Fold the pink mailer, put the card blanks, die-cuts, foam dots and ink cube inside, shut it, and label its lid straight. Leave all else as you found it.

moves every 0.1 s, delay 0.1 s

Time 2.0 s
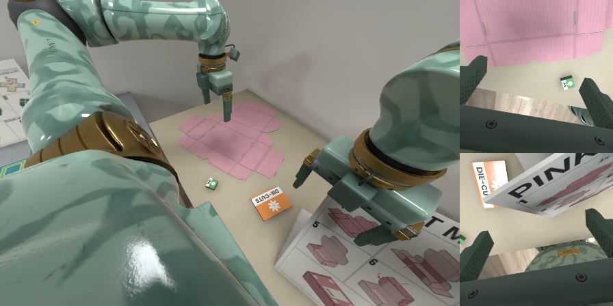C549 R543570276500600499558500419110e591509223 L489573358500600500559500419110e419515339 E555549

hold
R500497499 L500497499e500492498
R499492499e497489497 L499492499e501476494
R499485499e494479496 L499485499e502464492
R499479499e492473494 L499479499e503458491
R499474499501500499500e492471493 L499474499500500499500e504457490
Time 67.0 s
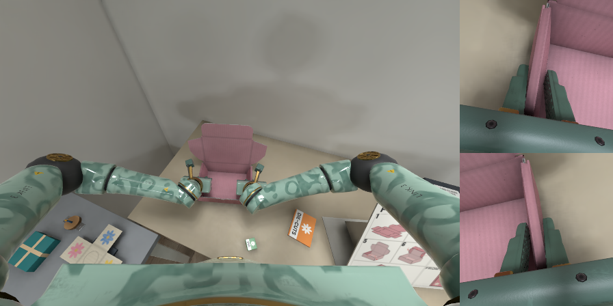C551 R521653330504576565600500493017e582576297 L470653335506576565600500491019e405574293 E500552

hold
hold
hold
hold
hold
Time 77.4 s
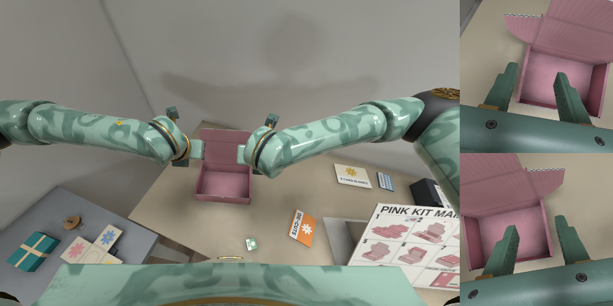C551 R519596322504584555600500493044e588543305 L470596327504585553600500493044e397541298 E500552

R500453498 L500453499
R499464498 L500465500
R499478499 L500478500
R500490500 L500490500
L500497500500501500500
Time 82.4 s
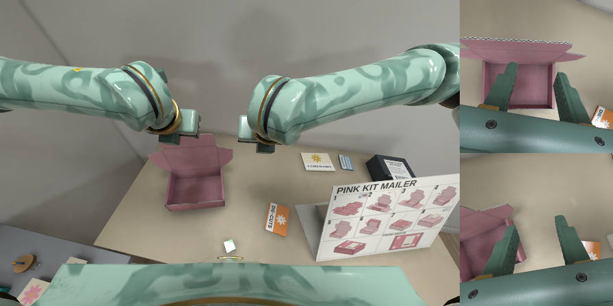C552 R519577321505584554600499492044e588525304 L471577327504585553600500492044e396526296 E500552

B485477539
B482470550
B480465559
B478461564
B477459567
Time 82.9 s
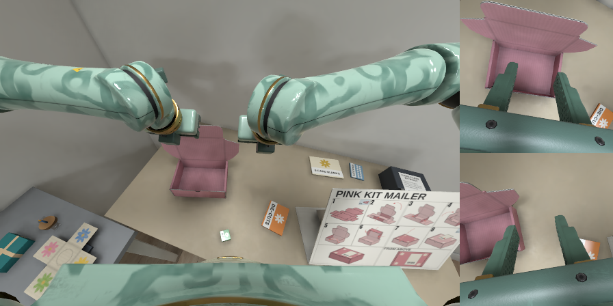C551 R519577322505584554600499492044e588525304 L471577327504585553600500492044e396526296 E500552

B476458569
B477460566
B478463562
B480467556
B483471548
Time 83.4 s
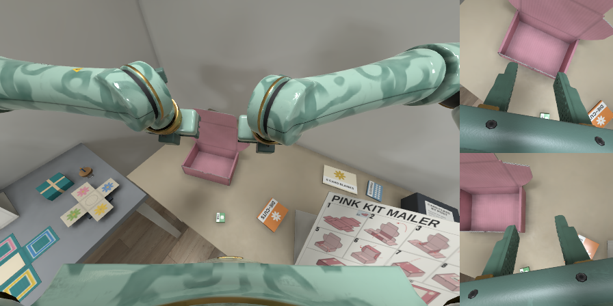C551 R519577322505584554600500492044e588525304 L470577327504585553600500492044e396526296 E500552

B487478536
B490485525
B495492513
hold
hold
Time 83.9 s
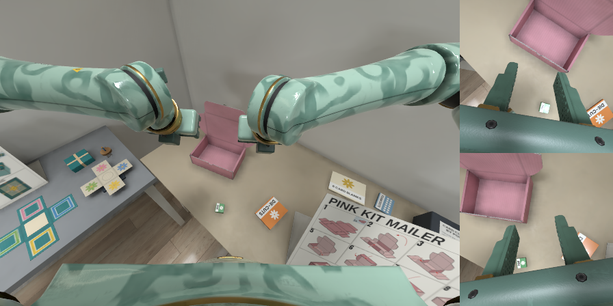C551 R519577322504584554600500492044e588525304 L470577327504585553600500492044e396526296 E500552

hold
hold
R521512500497494499507
R542524501494489497513
R553530502493487497500
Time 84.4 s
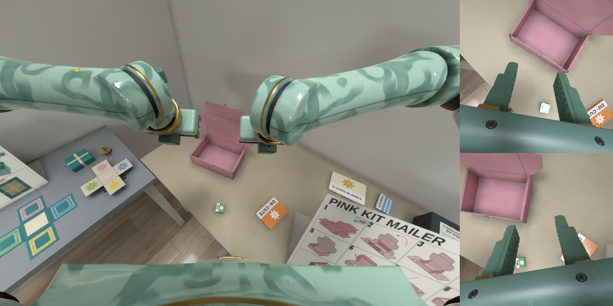C551 R522579322503585553600499496048e593528303 L471577327504585553600500492044e396526296 E500552

R553530501493486496507
R550529501494486496500
R550529501494486496506
R551529501493486496500
R552529501493486496506
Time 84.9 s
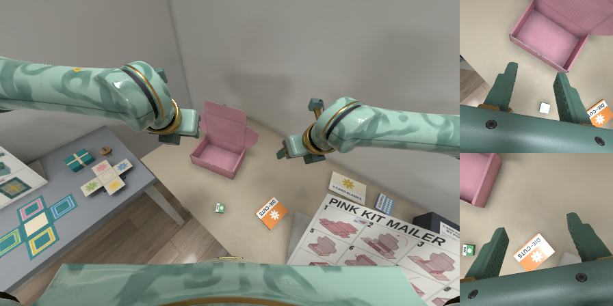C551 R552597323496591540597493524070e625546275 L471577327504585553600500492044e396526296 E500552

R551529501493487496500
R551529501493486496507
R550528501493486497500
R551528502494486496506
R551528501494486496500
